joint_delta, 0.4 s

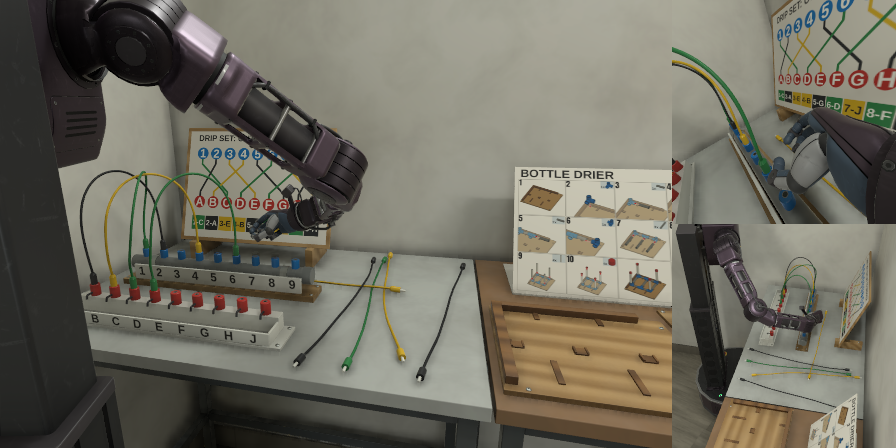R joints 28 49 -47 68 136 -49 -33, 479 -191 124, -22 81 -54, 96 29 5, 11, tips 15 23 91, 15 57 92, 5 37 62, -9 34 55, -18 33 50. Torso joints 792. Base. Camera -485 -382 420, 96 -1 -27, -1 -100 -1

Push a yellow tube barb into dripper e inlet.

R605589365634330625680501t500500499i500501500m500499499l500500500
